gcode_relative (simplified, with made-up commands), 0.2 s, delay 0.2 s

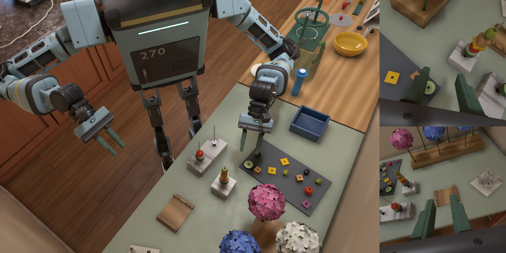R 449 -242 291, 67 46 -58, 57 -82 0, 24. L 498 183 135, 56 -39 -74, -49 -87 9, 42. Base. Camera 941 -107 972, -59 11 -80, 28 96 -7

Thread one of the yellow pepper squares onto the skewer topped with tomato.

T2 G91 G1 X14.5 Y29.2 Z-19.7 A3.6 B2.3 C-0.9 S41.6
